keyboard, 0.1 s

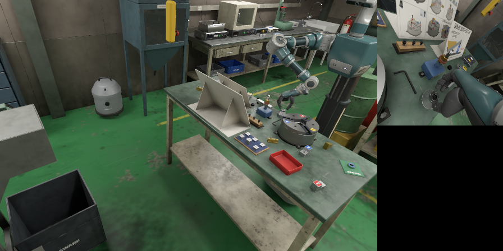R 680 721 1292, 1 100 0, -89 1 45, 29, tips 14 23 125, 24 67 126, 6 68 125, -10 43 56, -22 42 50. Base. Camera 1618, 3 58 82, 100 -6 0

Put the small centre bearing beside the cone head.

> a11 r21 w1 e1 z10 thumb 1 2 0 index -1 1 0 middle 0 1 0 ring 0 1 2 little 1 -2 2
